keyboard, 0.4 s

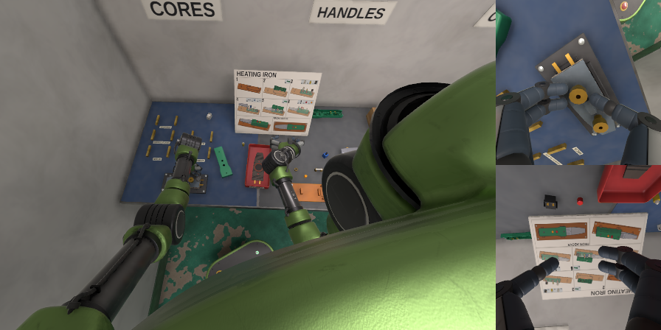R 166 795 531, 0 57 82, -100 3 -2, 53, tips 0 -36 133, 12 35 134, -12 35 134. L -260 896 371, 1 100 1, -63 1 -78, 28, tips 0 23 130, 12 -22 131, -12 -22 131. Base. Head -28 63. Camera 944, 0 89 45, 100 0 0

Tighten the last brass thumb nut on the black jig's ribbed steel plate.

L> f1 x9 thumb 0 -5 0 index 0 5 0 middle 0 5 0
